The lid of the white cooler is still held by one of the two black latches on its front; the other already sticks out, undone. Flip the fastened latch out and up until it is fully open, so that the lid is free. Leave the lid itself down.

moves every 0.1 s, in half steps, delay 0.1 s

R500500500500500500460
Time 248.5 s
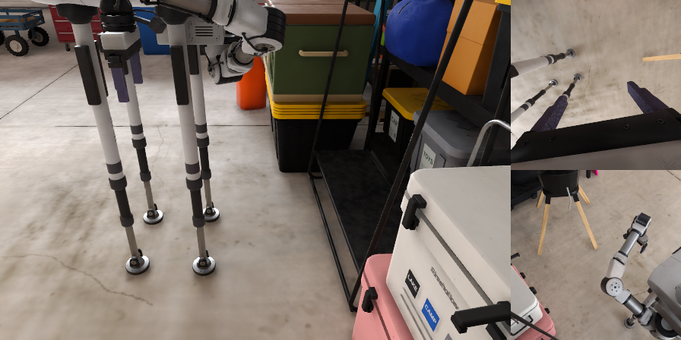C532 R432567437500600500506500400110e508539475

R519508493500500494500
R548520486501500485500
R580532474502500476500
R605542466503498465500
R614546463503498461500
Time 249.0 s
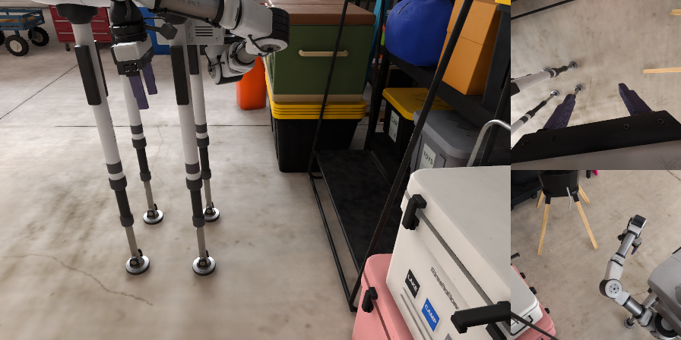C532 R445572433514599501506501400073e511540476

R618546461503500461500
R619546463501500461500e518492515
R619544463501498461500e514488516
R618542461503498461500e510494509
R618544461503500461500
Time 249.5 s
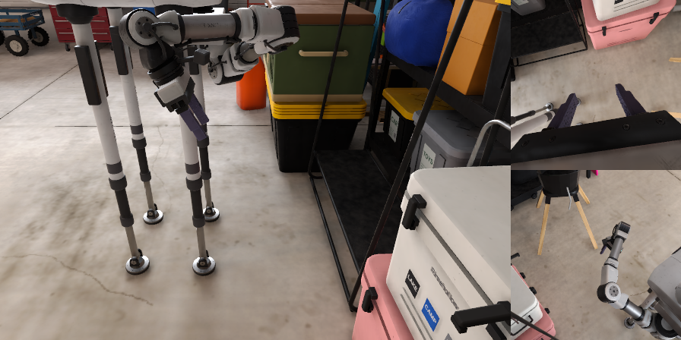C532 R477585422548588505507501400070e516539480

R618542461501500460500
R616542462501500460500
R615542460503500461500
R615542460503500461500
R616540462501500461500
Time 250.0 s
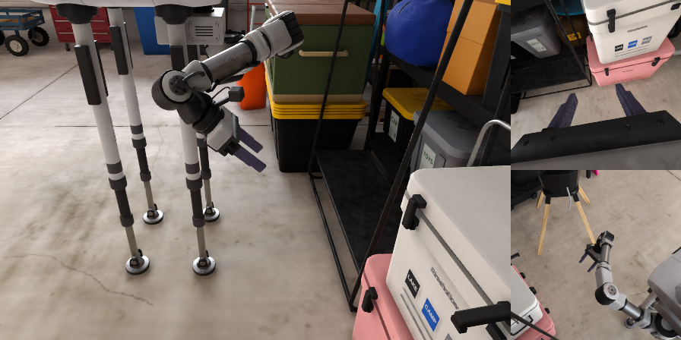C532 R509597412576565508508502400070e518542479

R613540461501500461500
R613540461501500460500
R613540459501500460500
R611540460503500461500
R609540460503502461500
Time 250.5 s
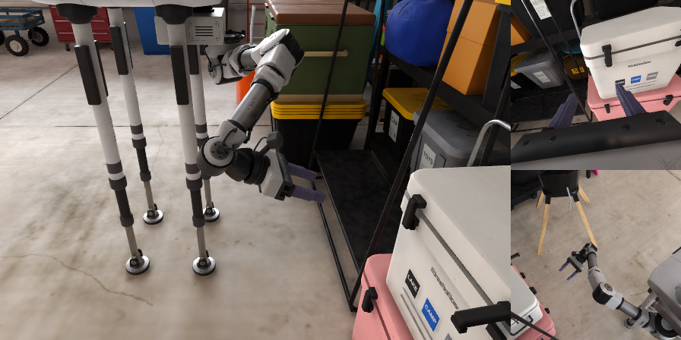C532 R540608402594533510510501401070e518553474

R601536463502502463500
R586530468502502468500
R567524475500502475500
R550518480500502483500
R531512485501502489500e499542492
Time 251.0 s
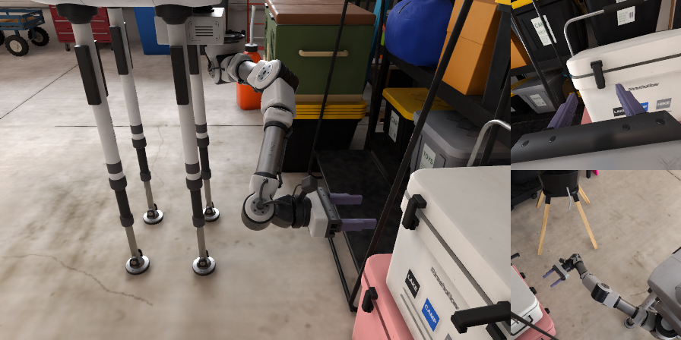C532 R564616394599504511511500401070e515570467

R516506490500502494500e506530498
R508504497e507514502
hold
hold
hold
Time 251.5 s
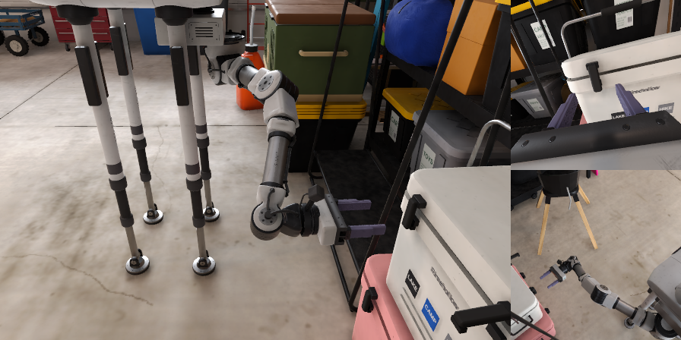C532 R567618392600500510510500400070e516576467

R502502499500500500476
R513508500
R524514502
R535518505
R544520506
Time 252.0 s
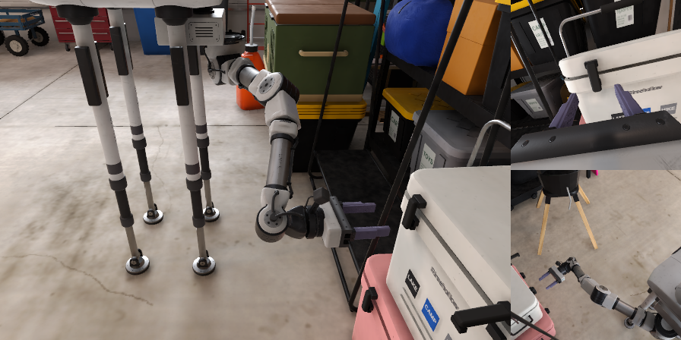C532 R570619392600500510510500400066e516578467

R551522506
R551520506
R542512505
R533508503
R524504502
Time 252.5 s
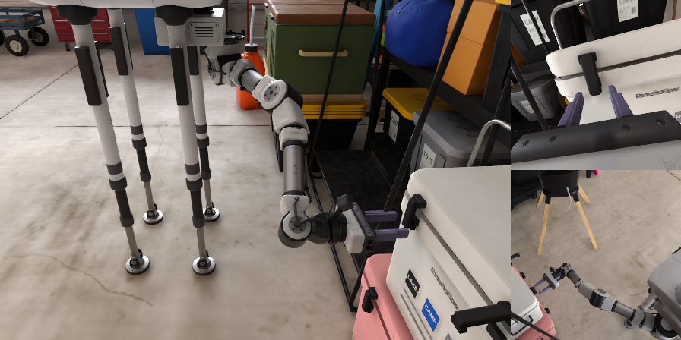C532 R583624394599500510510500401046e519583469

R518502502
Re512514504
R504500501
Re506510504
hold
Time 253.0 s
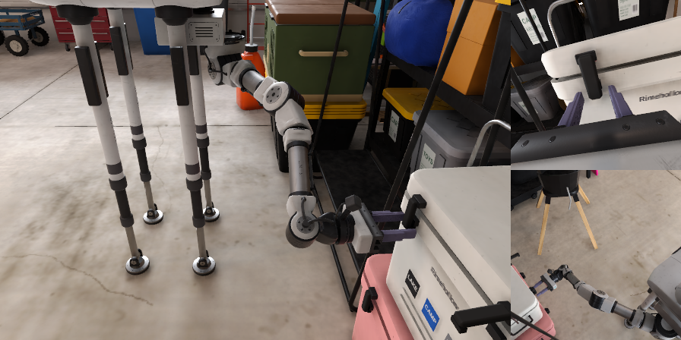C532 R587625394600500510510500400046e521584469

hold
R498500501500500500474
hold
hold
hold
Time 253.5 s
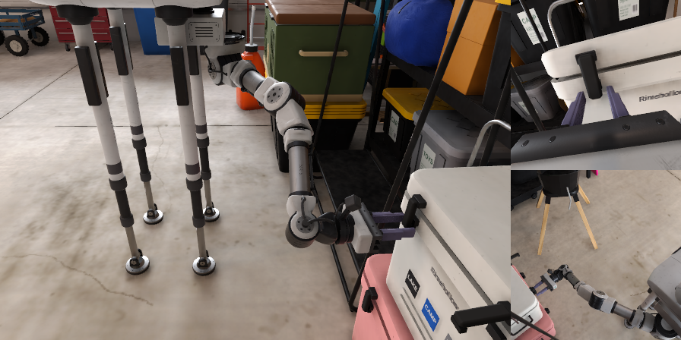C532 R586625394600501510510500400032e521585470

hold
hold
hold
R495498498499500504496
R490498497499500511500
R482496496498500518500
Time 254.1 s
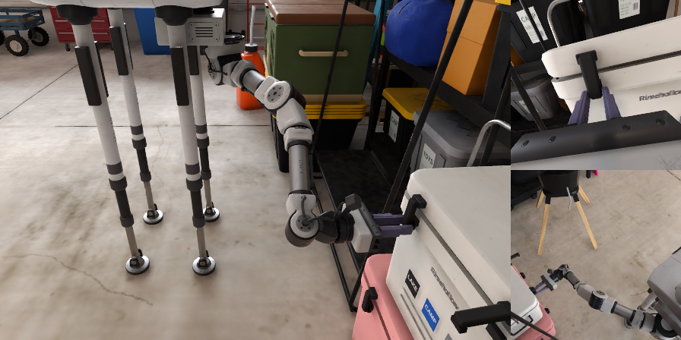C532 R586625394599503510510500401024e521584470

R475492496498500524500
R468486494497500528500
R468482494496500531500
R471478495496502531500e522462520
R473476496497502533500
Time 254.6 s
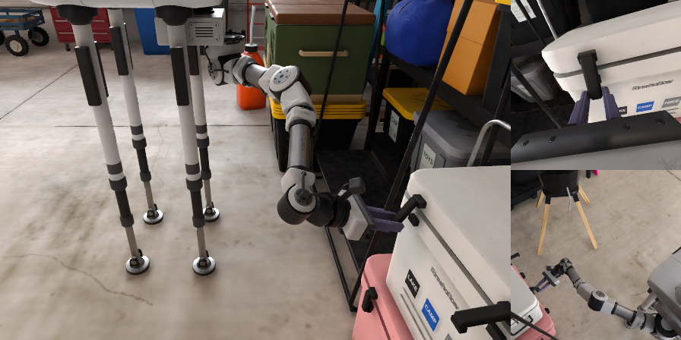C532 R579622394595530510510500401024e525575472

R478472497495500535500
R480468496497500533500
R484466497496500531500
R489464498495502529500
R495468498496500525500
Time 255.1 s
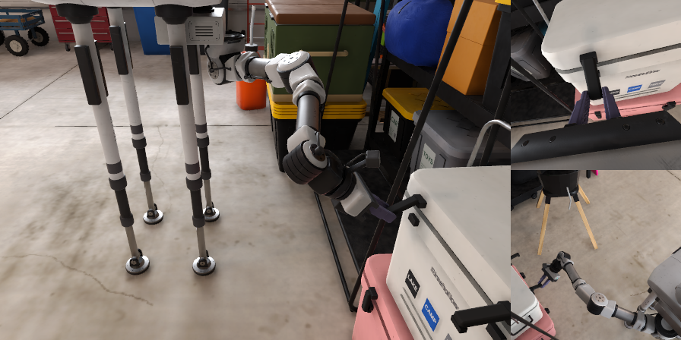C532 R573616393580560508510500401024e529566477

R497472499498500520500
R502480499498500513500
R504486499
R504492499500500500500
hold
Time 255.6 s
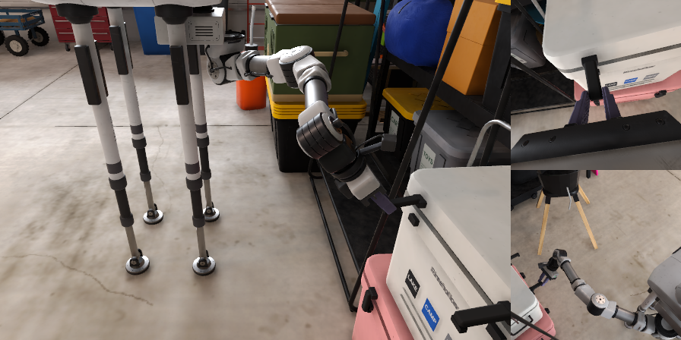C532 R572611393570571508510500401024e530563479

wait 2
R504498499499502498540
R502498499499502498540
R499498498499500498540
R496500499499500498540
R491502499500500500538
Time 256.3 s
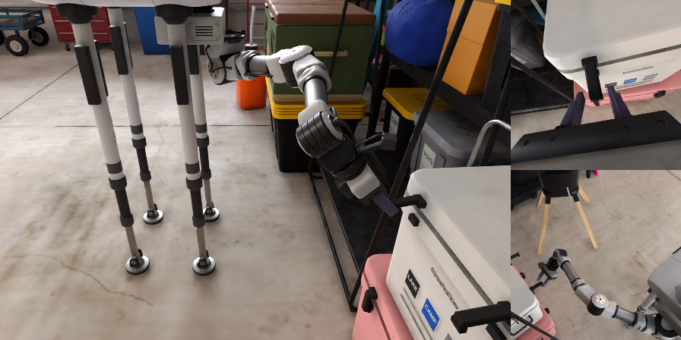C532 R572610393570571507510500401049e530563479

R487500500
R472494497
R454486495
R432466492
R422448493
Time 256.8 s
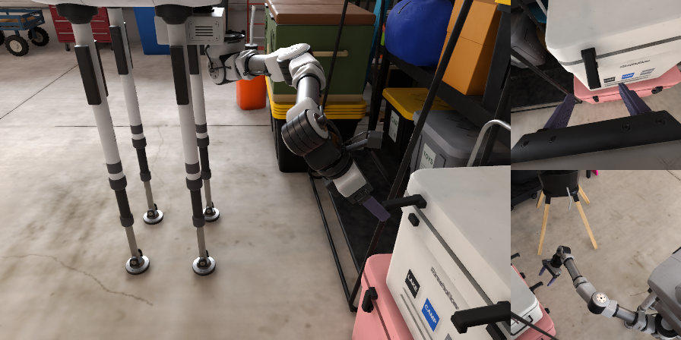C532 R564608392570571507510500401080e529561478

R432448494
R452462495
R476480498
hold
hold
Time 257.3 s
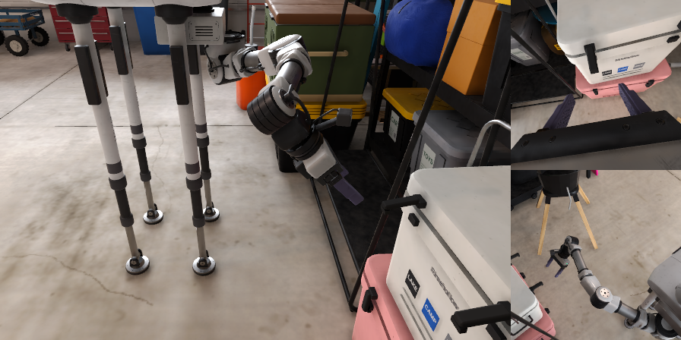C532 R550598391570571507510500401080e523555476

hold
hold
hold
hold
hold
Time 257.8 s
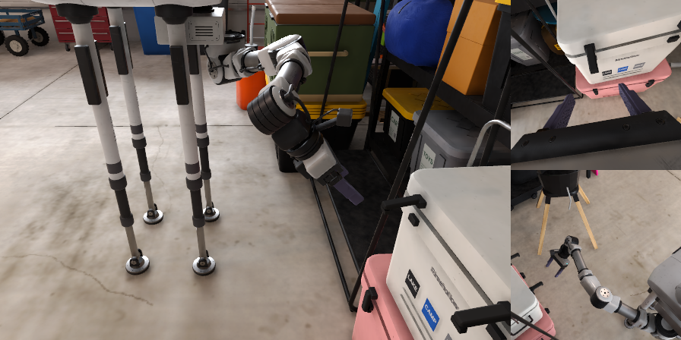C532 R551598391570571507510500401080e523555476

hold
hold
